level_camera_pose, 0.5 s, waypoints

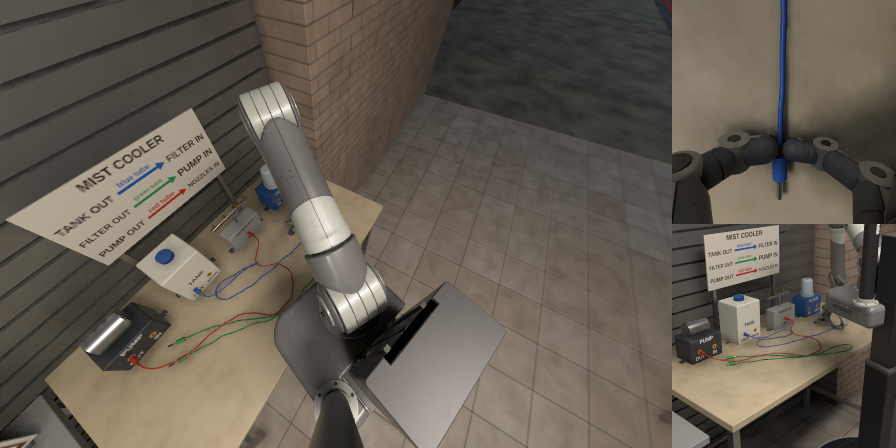R -125 916 523, -1 100 1, -75 -1 66, 3, tips 0 -18 155, 30 121 160, 0 9 157, -30 121 160. Base. Camera 917, 0 84 53, 100 0 0
R469729381499600501425499566003t500500500i500500500m500500500r500500500 B500500500

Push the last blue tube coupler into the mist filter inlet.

R469727381500600500425500566000t500505501i500488509m500494498r500486509
